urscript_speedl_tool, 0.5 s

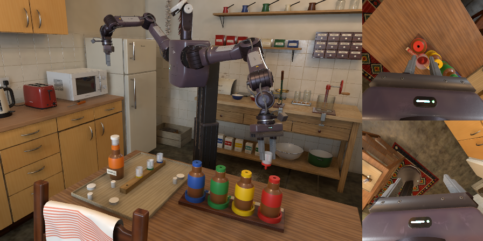R -494 151 1776, 0 100 0, -33 0 94, 110. L 328 393 855, 7 96 -28, -96 0 -26, 33. Base. Camera 646, 1 29 96, 100 -3 0

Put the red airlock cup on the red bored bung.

speedl(in_tool([0.000, 0.000, 0.000, 0.00, 0.00, 0.00]), a=5) # right
rq_move(0) # right
speedl(in_tool([0.009, -0.029, 0.003, 0.00, 0.00, -0.01]), a=5) # left
rq_move(202) # left
set_base([0.000, 0.000, 0.000])
